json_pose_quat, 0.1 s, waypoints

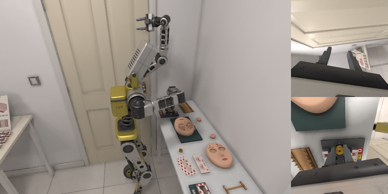R 378 137 64, 0 0 -100, -99 -16 0, 24. L 128 241 785, -81 57 -15, -6 -33 -94, 50. Base. Camera -30 -1093 960, 12 85 -51, 99 -16 -3
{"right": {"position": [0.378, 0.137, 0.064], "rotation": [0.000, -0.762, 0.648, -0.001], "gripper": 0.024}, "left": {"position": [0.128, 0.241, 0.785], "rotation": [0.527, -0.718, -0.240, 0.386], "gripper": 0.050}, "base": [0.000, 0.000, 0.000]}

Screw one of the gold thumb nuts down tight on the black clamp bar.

{"right": {"position": [0.377, 0.137, 0.065], "rotation": [0.000, -0.764, 0.645, 0.002], "gripper": 0.032}, "left": {"position": [0.129, 0.241, 0.785], "rotation": [0.529, -0.717, -0.233, 0.391]}, "base": [0.000, 0.000, -0.001]}
